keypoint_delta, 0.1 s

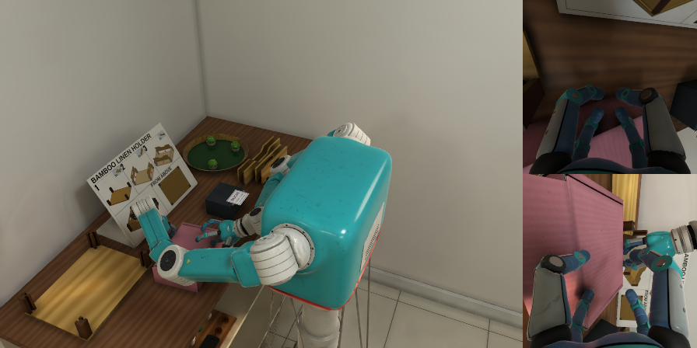R -202 1145 1160, -86 50 10, -21 -52 83, 70, tips 0 -42 123, 42 0 123, 0 42 123, -42 0 124. L -360 1194 1230, 10 93 36, -35 -31 89, 28, tips 0 20 123, 20 0 123, 0 -21 124, -20 0 123. Base. Camera 1261, -1 60 80, 100 2 0

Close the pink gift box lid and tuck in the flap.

R483484520525516478508539475t500501500i500500500m500500500r494500500 L502502499497499506500502498i499500500m500497501r500500500 B500500500
